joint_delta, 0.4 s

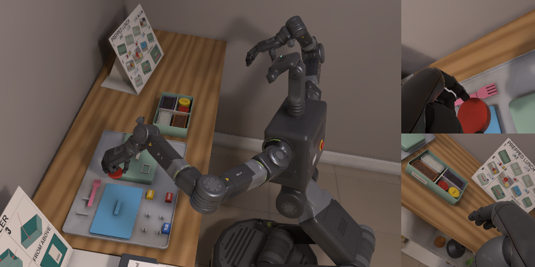R joints 140 76 -62 127 -64 103 -139, 311 -273 283, 0 -1 -100, 94 34 0, 96, tips 15 -12 123, 21 106 124, 4 106 125, -13 107 122, -28 104 102. L joints 127 72 -105 96 69 -74 60, 570 458 98, 2 -6 -100, -84 -54 2, 31, tips 15 -16 124, 15 -79 125, 6 -45 62, -10 -42 56, -22 -42 51. Torso joints 145. Base. Camera -129 1528 1321, 27 -73 -62, -89 -44 12

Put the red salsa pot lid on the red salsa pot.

R501500501499501501500500t500500500 L500446504589521517553484t501486498i501514498m500500500r500500500l500500500 B500500500
